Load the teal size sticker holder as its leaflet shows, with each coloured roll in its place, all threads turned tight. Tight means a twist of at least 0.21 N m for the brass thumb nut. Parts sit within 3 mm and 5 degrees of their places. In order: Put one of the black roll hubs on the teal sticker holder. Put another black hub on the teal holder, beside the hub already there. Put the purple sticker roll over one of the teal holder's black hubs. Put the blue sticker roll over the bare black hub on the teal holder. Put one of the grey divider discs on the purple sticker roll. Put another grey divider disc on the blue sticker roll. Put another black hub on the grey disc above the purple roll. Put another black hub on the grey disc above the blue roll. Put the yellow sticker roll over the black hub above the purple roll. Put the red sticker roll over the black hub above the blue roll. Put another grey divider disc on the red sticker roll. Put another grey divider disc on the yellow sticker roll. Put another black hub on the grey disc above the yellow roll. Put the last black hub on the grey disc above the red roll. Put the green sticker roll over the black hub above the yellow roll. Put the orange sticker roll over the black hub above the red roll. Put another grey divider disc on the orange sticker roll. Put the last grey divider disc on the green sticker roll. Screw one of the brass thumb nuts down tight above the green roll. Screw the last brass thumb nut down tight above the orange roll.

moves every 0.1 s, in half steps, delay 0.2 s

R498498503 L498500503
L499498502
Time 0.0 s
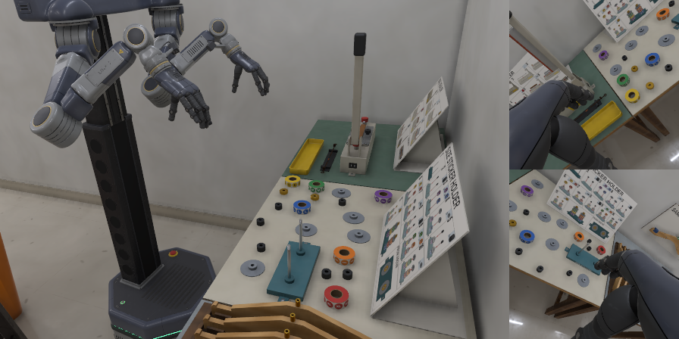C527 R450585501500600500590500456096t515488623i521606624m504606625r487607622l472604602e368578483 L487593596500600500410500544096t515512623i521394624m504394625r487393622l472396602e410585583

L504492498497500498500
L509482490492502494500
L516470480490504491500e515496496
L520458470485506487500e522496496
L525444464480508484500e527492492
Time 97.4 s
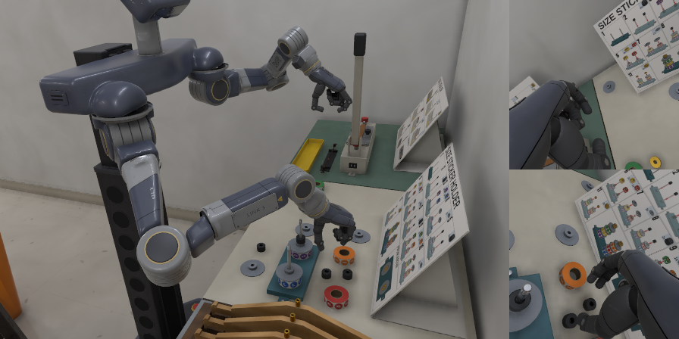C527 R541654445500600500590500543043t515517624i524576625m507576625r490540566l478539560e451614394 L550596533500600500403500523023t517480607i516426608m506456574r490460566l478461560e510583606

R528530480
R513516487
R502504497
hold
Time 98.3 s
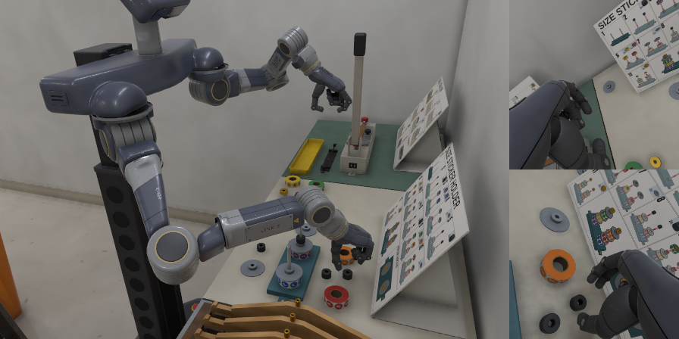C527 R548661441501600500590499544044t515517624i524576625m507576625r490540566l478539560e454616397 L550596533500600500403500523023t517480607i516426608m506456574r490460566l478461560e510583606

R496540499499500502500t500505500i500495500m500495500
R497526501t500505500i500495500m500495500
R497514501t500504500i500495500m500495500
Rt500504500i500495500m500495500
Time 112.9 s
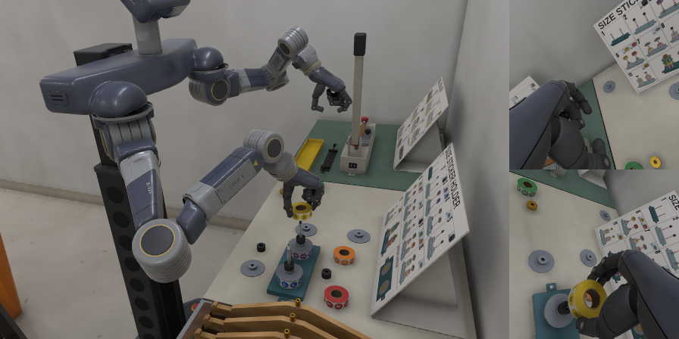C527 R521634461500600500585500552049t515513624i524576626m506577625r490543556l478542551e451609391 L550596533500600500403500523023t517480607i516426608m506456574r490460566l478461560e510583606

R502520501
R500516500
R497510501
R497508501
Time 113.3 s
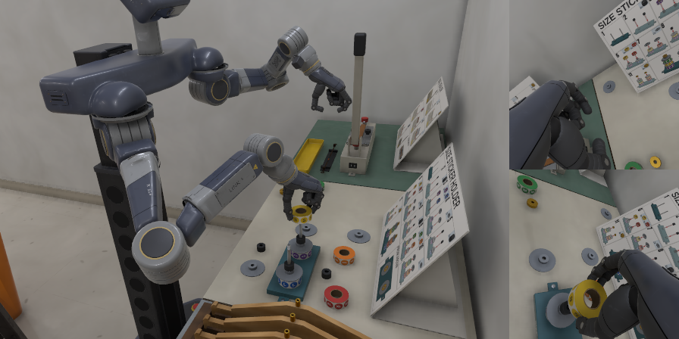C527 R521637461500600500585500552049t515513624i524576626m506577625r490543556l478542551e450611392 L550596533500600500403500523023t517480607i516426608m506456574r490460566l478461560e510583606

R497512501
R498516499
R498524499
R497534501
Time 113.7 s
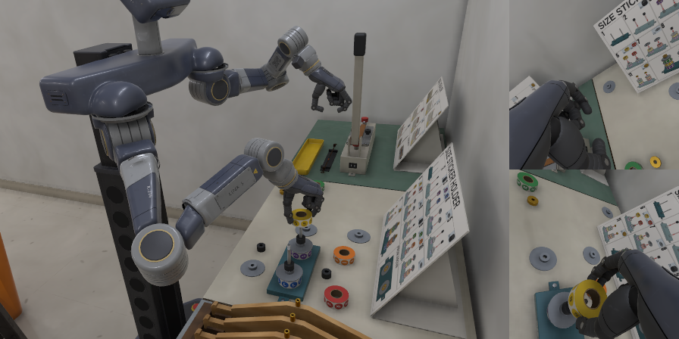C527 R521640462500600500585500552049t515513624i524576626m506577625r490543556l478542551e449613392 L550596533500600500403500523023t517480607i516426608m506456574r490460566l478461560e510583606

R497538501
R498538499e488514504
R497532501e491510503
R497522501
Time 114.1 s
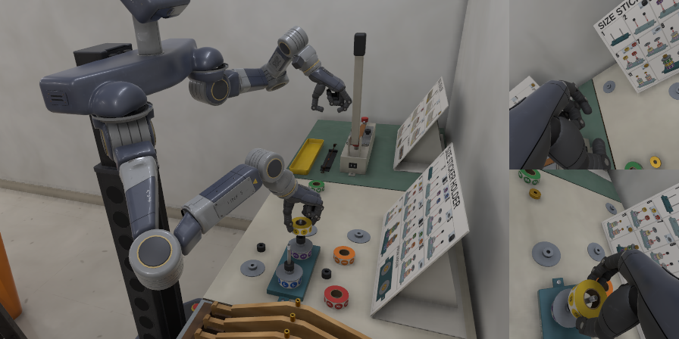C527 R521647461500600500585500552049t515513624i524576626m506577625r490543556l478542551e446616394 L550596533500600500403500523023t517480607i516426608m506456574r490460566l478461560e510583606

R497522501
R498530499
R498530499
R497520501
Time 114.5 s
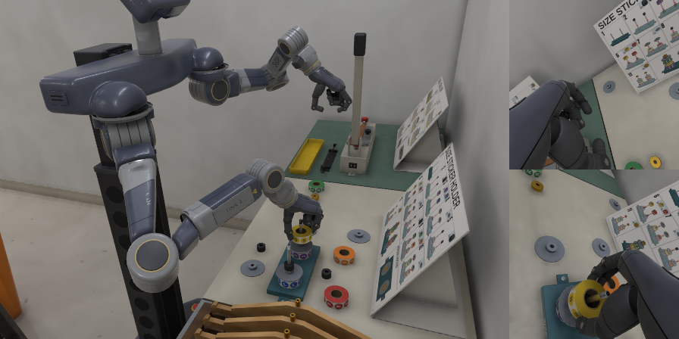C527 R521653462500600500585500552049t515513624i524576626m506577625r490543556l478542551e443619395 L550596533500600500403500523023t517480607i516426608m506456574r490460566l478461560e510583606

R497510501
R497504501
hold
hold
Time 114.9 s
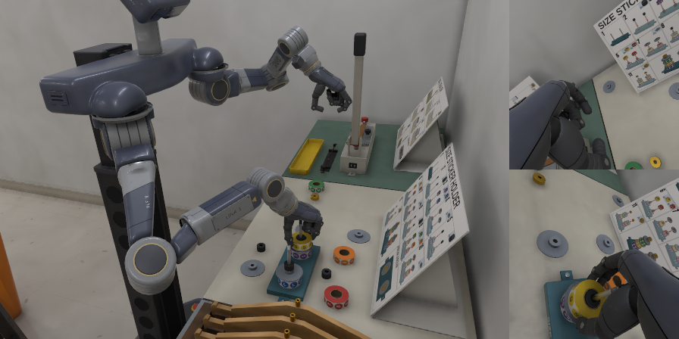C527 R521657461500600500585500552049t515513624i524576626m506577625r490543556l478542551e442621395 L550596533500600500403500523023t517480607i516426608m506456574r490460566l478461560e510583606

Rt500509499i500495499m500495499
R498500499t501500500i500500501m500499500
R498498499t500499500i500502500m500502500
Rt500498500i500503500m500503500
R497496501t500497500i500504499m500504500
R497492501t500493500i500509500m500509500r500499502l500499502
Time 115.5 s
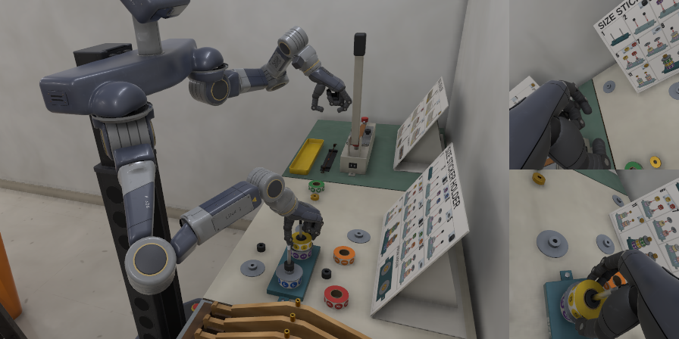C527 R521657461500600500585500552053t515510624i524578626m507579625r490543556l478542551e442620395 L550596533500600500403500523023t517480607i516426608m506456574r490460566l478461560e510583606

R497480501t500490500i500513500m500513500r501497503l500499504
R499468502t500493500r500498506l500499503
R500450500r500499504l501499505
R498438499r500500503e526464486
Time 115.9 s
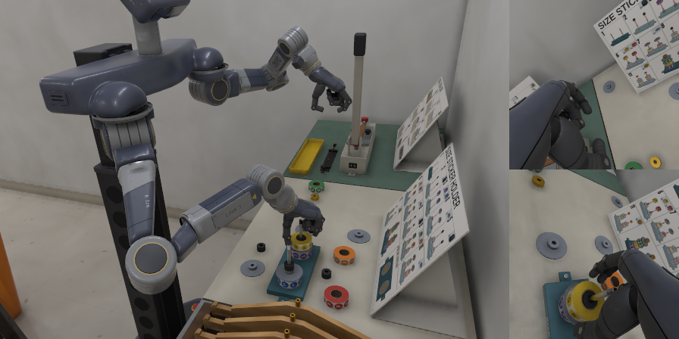C527 R521653462500600500585500552074t515501624i524591626m507591626r490540559l478541554e444619395 L550596533500600500403500523023t517480607i516426608m506456574r490460566l478461560e510583606

R497428501r500500502l501499504
R499426497r500500502
R515458478r500500502
R530496460r500500502l500500501
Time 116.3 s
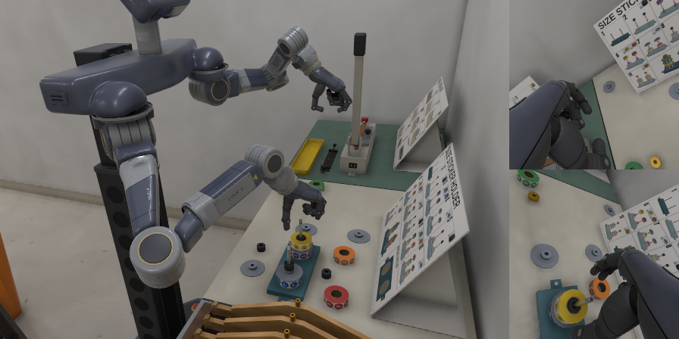C527 R521639461500600500585500552077t515501624i524592626m507593625r490540563l479539558e449611392 L550596533500600500403500523023t517480607i516426608m506456574r490460566l478461560e510583606

R543518440r500500502
R548526429500502500500
R545532422500504500500e491500496
R538538422500506500500e488502497
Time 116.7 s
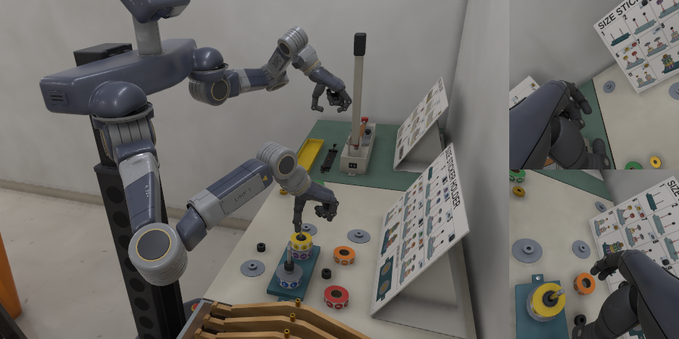C527 R530641450500600500586500552077t515501624i524592626m507593625r490540565l478539559e448611391 L550596533500600500403500523023t517480607i516426608m506456574r490460566l478461560e510583606

R524548422500508500500e480512501
R511556426498510499500
R503556432498510499500
R498550438500508500500
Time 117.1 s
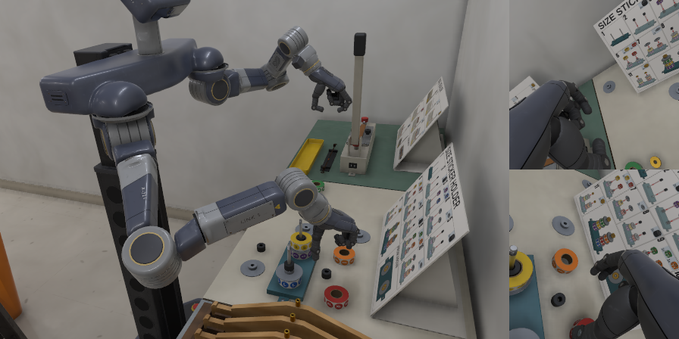C527 R537651433499600500588501547077t515501624i524592626m507593625r490540566l478539559e444613391 L550596533500600500403500523023t517480607i516426608m506456574r490460566l478461560e510583606

R496542452500506500500
R496532466499506497500
R498516482
R499504494
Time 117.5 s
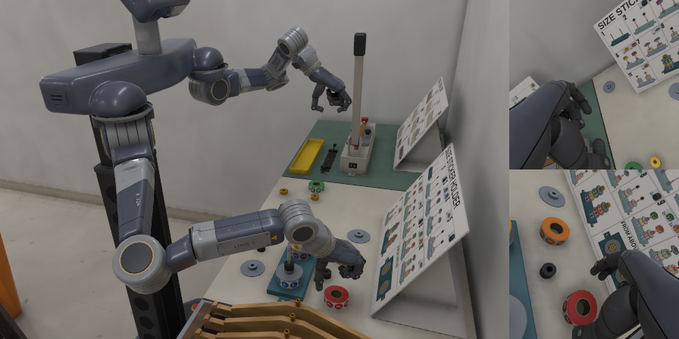C527 R537661422500600500591500542077t515501624i524592626m507593625r490540566l478539559e439618392 L550596533500600500403500523023t517480607i516426608m506456574r490460566l478461560e510583606

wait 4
R497498501
R496498502
hold
hold
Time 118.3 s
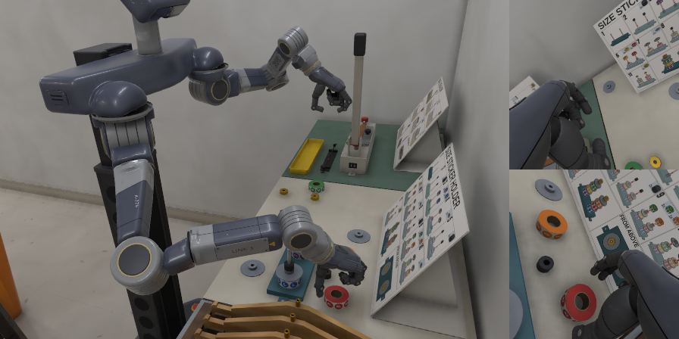C527 R537661421500600500591500542077t515501624i524592626m507593625r490540566l478539559e439618393 L550596533500600500403500523023t517480607i516426608m506456574r490460566l478461560e510583606

hold
R497518501t500505500i500496500m500495500
R497536501e501510506
R497536501t500505500m500495500
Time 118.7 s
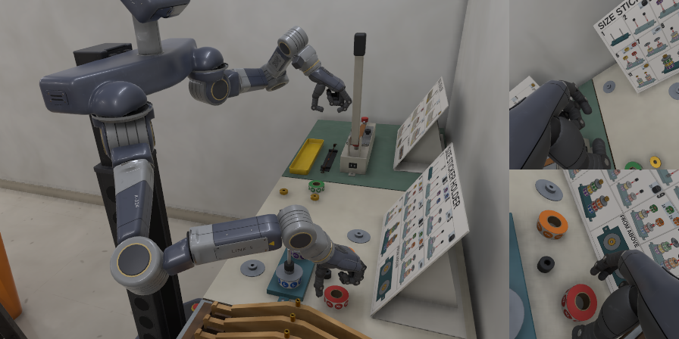C527 R537663421500600500591500542075t515501624i524592626m507592625r490540566l478539559e438619393 L550596533500600500403500523023t517480607i516426608m506456574r490460566l478461560e510583606

R497524501500500500500t500505500i500496500m500495500
R497512501t500505500i500496500m500495500
Ri500496500m500495500
Rt500504500i500496500m500495500
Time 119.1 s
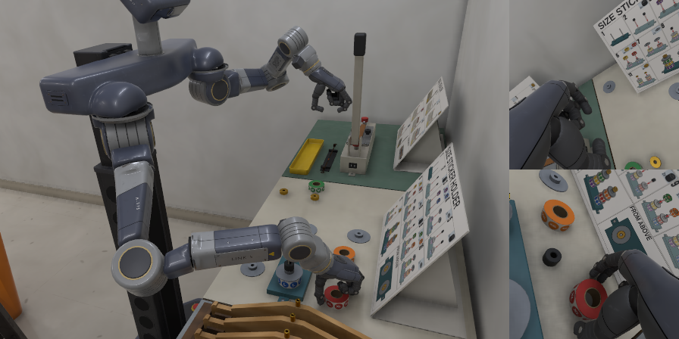C527 R537669421500600500591500542062t515508624i524586626m507585625r490540566l478539559e438620394 L550596533500600500403500523023t517480607i516426608m506456574r490460566l478461560e510583606

Rt500504500i500496500m500495500
Rt500504500i500496500m500495500
Rt500504500i500495500m500495500
Rt500499500i500495500m500500499
